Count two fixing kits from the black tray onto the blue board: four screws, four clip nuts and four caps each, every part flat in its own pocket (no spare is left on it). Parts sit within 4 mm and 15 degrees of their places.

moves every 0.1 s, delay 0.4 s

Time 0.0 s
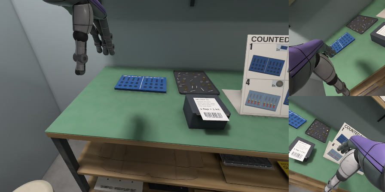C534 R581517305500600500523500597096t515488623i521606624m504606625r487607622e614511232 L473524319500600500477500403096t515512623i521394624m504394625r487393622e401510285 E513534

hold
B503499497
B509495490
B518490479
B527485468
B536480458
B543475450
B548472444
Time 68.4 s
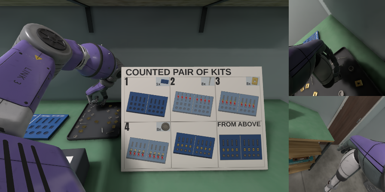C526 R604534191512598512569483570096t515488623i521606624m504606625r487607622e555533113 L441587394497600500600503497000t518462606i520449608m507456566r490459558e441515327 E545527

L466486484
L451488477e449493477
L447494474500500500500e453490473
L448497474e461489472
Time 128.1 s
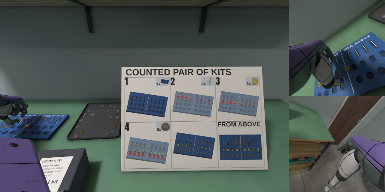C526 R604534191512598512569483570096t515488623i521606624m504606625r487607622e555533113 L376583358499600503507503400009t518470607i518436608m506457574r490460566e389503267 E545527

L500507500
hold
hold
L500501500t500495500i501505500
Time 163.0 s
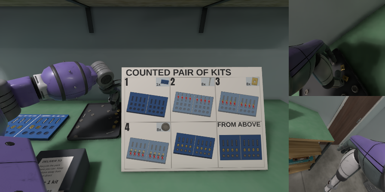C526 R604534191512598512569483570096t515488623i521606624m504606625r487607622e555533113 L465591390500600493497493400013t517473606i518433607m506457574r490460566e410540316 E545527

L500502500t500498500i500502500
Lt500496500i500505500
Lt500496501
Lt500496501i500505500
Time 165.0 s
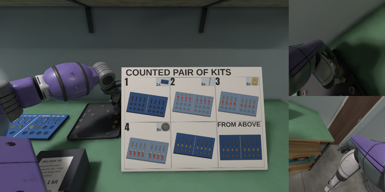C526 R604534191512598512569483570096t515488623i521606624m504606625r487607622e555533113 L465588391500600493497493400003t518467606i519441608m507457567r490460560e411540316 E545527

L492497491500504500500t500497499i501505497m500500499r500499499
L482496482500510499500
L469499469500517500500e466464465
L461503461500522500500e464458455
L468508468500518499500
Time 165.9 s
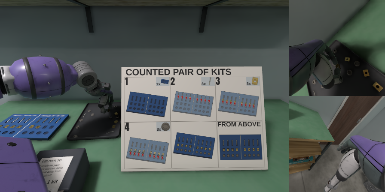C526 R604534191512598512569483570096t515488623i521606624m504606625r487607622e555533113 L451587377497600494471494405004t518467607i519441608m507456565r490458557e396523299 E545527

L500505501
L500503500
L500501500
hold
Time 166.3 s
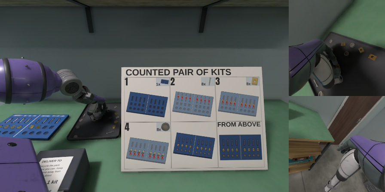C526 R604534191512598512569483570096t515488623i521606624m504606625r487607622e555533113 L448592373498600494464493407004t518467607i519441608m507456565r490458557e395522297 E545527

hold
hold
Lt500497498i500503498
Lt500499499i500501499
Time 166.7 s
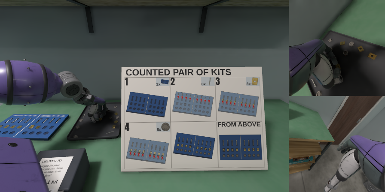C526 R604534191512598512569483570096t515488623i521606624m504606625r487607622e555533113 L448593373498600494464493407004t518467607i519441608m507456565r490458557e395522298 E545527

Lt500501500i500499500
Lt500502500i500499500
Lt500503500i500498500
Lt500505500i499494500m500501504r500501503
Lt500503500m500500506r500501505
Li499496500m500500506r500502506
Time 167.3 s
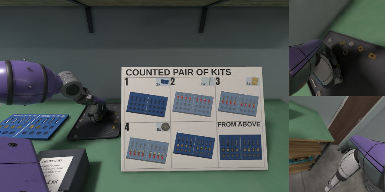C526 R604534191512598512569483570096t515488623i521606624m504606625r487607622e555533113 L448593373498600494464493407004t518468607i519441608m507456565r490458557e395522298 E545527

Lm500500505r500501505
Lm500500504r500500504
L500499500
L500495500
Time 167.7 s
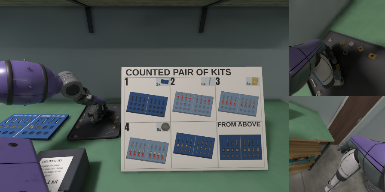C526 R604534191512598512569483570096t515488623i521606624m504606625r487607622e555533113 L448593373498600494464493407012t518472607i518435608m507456570r490459562e395522298 E545527

L500491500500501500500
L500490501501507500500
L501491502501514499500
L501492502501524499500
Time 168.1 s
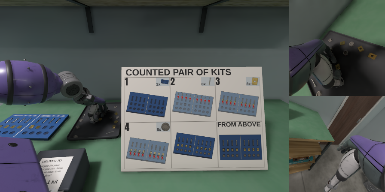C526 R604534191512598512569483570096t515488623i521606624m504606625r487607622e555533113 L448593373498600494464493407012t518472607i518434608m507456574r490459566e395522297 E545527

L501494503502531499500
L500495504502534498500
L501496504502536498500
L501497504502536497500
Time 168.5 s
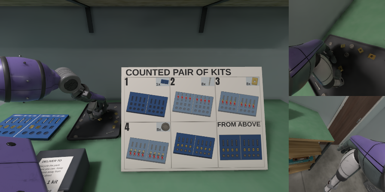C526 R604534191512598512569483570096t515488623i521606624m504606625r487607622e555533113 L448589373497600495450494414012t518472607i518434608m507456574r490459566e394522297 E545527

L501498503502536497500
L501498504501537497500
L501498504501535498500
L501499503500527498500
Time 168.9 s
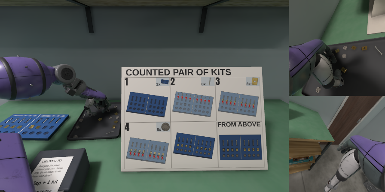C526 R604534191512598512569483570096t515488623i521606624m504606625r487607622e555533113 L448587375499600499414498449012t518472607i518434608m507456574r490459566e396529301 E545527

L501500502500518499500
L500501501500509500500
L500500500
hold
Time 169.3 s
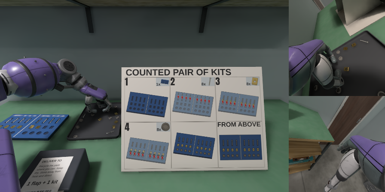C526 R604534191512598512569483570096t515488623i521606624m504606625r487607622e555533113 L449586377504600500400504502012t518472607i518434608m507456574r490459566e404536311 E545527

hold
L499511492500496501500
L498521485500493501500
L498520488500495500500
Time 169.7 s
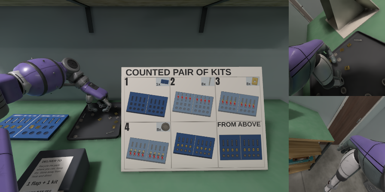C526 R604534191512598512569483570096t515488623i521606624m504606625r487607622e555533113 L449586377504600500401504510012t518472607i518434608m507456574r490459566e406537313 E545527

L499515495500498500500
L500508500
L500503500
hold
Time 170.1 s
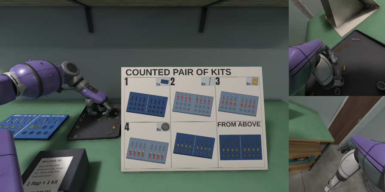C526 R604534191512598512569483570096t515488623i521606624m504606625r487607622e555533113 L449591373503600500400503504012t518472607i518434608m507456574r490459566e402534309 E545527

hold
Lt500497500i500503500
Lt500495500i500505500
hold
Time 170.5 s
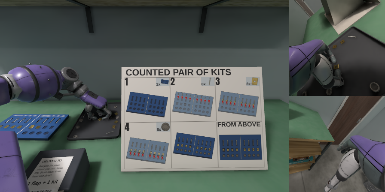C526 R604534191512598512569483570096t515488623i521606624m504606625r487607622e555533113 L449594373503600500400503503011t518472606i518434608m507456574r490459566e402534308 E545527

Li501505500
Li501505500
Lt500498500i500505500
Lt500497500i500505500
Lt500497500i500505500
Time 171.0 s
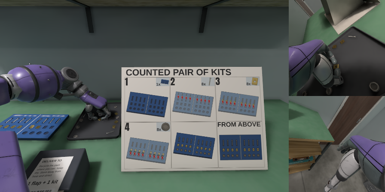C526 R604534191512598512569483570096t515488623i521606624m504606625r487607622e555533113 L449594373503600500400503503004t517468606i518440608m507456574r490459566e402534308 E545527

Lt500500499i500501499
Lt501498498i501503498m500500498r500500498
L499501500t501497498m500500497r500500497
L499496500t500496499i500504499m500500497
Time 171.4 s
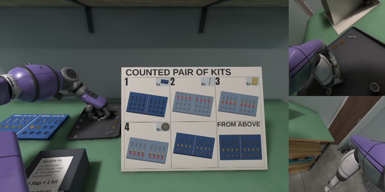C526 R604534191512598512569483570096t515488623i521606624m504606625r487607622e555533113 L449594373503600500400503503001t517467607i518444608m507456574r490459566e402534308 E545527

L500491500i501504498m500500497r500500497
L501486500i501505498m500500497r500500497
L500483500t500496499m500500497
L500489500t500496498m500500497r500500497
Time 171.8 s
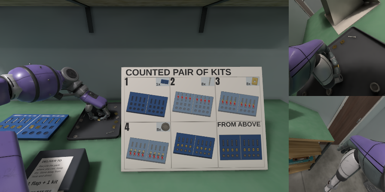C526 R604534191512598512569483570096t515488623i521606624m504606625r487607622e555533113 L449593373503600500400503503001t518466606i519444608m507456571r490459563e402534308 E545527

hold
Lm500500497r500499498
hold
hold
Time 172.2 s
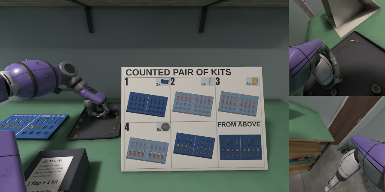C526 R604534191512598512569483570096t515488623i521606624m504606625r487607622e555533113 L449587373503600500400503503001t518466607i519445608m507456567r490459559e401534308 E545527

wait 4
L494496505500493499500
L487491511500484499500
L478490517500473500500e489495487
L472492520500465500500
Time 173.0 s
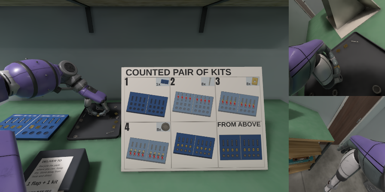C526 R604534191512598512569483570096t515488623i521606624m504606625r487607622e555533113 L449588373503600500400503503001t518466607i519445608m507456565r490458558e401534308 E545527

L470494519500462500500
L470496517500460501500
L472497514501460500500
L473497510501461500500
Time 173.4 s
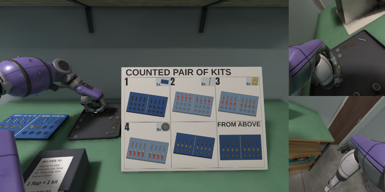C526 R604534191512598512569483570096t515488623i521606624m504606625r487607622e555533113 L440584379504600501406504467001t518466607i519445608m507456565r490458558e398532303 E545527

L473497507500460500500
L475498504500461500500
L477498500501461500500e507465492
L480499497501463500500e511466496
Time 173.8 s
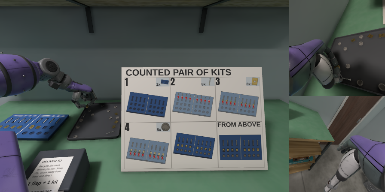C526 R604534191512598512569483570096t515488623i521606624m504606625r487607622e555533113 L428583385502600502440503420001t518466607i519445608m507456565r490458558e393524296 E545527

L481499494500463500500e513470499
L481500491500462500500e512477501
L481500488500461500500e509485501
L482500485500460500500
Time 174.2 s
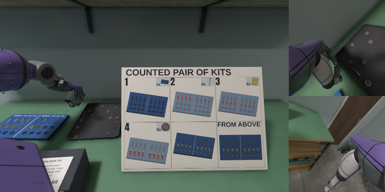C526 R604534191512598512569483570096t515488623i521606624m504606625r487607622e555533113 L419582386501600503487503401001t518466606i519445608m507456565r490458558e396510292 E545527

L483501481500460500500
L483502478500460500500
L485502474500460500500
L486503470499459500500
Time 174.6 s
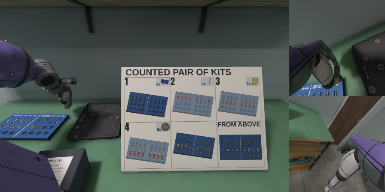C526 R604534191512598512569483570096t515488623i521606624m504606625r487607622e555533113 L410582381499600503548503412001t518466607i519445608m507456565r490458558e400502293 E545527

L487504467499459500500
L489506464499461500500
L492508469498469500500
L495508478498478500500
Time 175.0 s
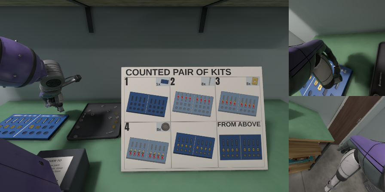C526 R604534191512598512569483570096t515488623i521606624m504606625r487607622e555533113 L403582370497600503589504454001t518466607i519445608m507456565r490458558e402500294 E545527

L498507488499487500500
L499503495
hold
hold
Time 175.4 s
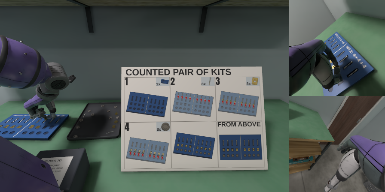C526 R604534191512598512569483570096t515488623i521606624m504606625r487607622e555533113 L399585357496600501600504499001t518466607i519445608m507456565r490458558e403500296 E545527

L500507501499500499500
L499513502
L499513501
L500509500500501500500
